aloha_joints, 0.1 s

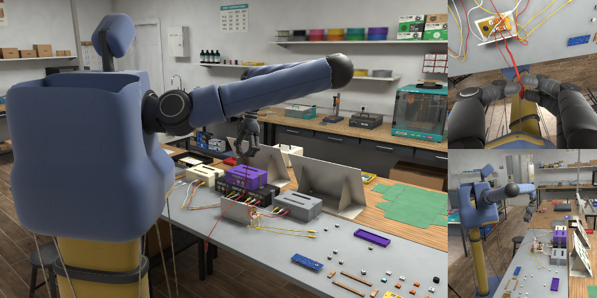R joints 144 73 -141 136 -83 26 -80, 429 -424 382, -24 12 -96, -67 -74 7, 2, tips 0 -15 158, 15 6 161, -15 13 161. Torso joints 905. Base. Camera -1071 -642 890, 93 19 -30, 20 -98 -1
[2.514, 1.269, -2.453, 2.369, -1.452, 0.462, -1.404, 0.01, 0.000, -0.015, 0.158, 0.015, 0.006, 0.161, -0.015, 0.013, 0.161, 0.905, 0.000, 0.000, 0.000]

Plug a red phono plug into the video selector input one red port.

[2.531, 1.217, -2.402, 2.357, -1.441, 0.532, -1.222, 0.00, 0.000, -0.012, 0.157, 0.015, 0.004, 0.159, -0.015, 0.011, 0.160, 0.905, 0.000, 0.000, 0.001]
